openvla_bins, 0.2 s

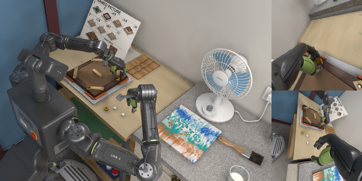R -17 77 1342, -8 71 70, -27 -69 67, 31, tips 15 24 124, 23 70 125, 6 70 125, -10 41 66, -21 39 59. L -103 -82 1687, -9 72 69, -98 5 -18, 28, tips 15 -25 124, 24 -69 126, 6 -68 125, -10 -40 65, -22 -39 57. Base. Camera 1191, 8 -71 -70

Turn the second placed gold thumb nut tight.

128 128 128 128 128 128 82 128 128 128 128 128 128 128 128 128 128 128 128 128 128 128 128 128 128 134 77 78 76 128 128 128 128 128 128 128 128 128 128 128 128 128 128 129 128 128 128
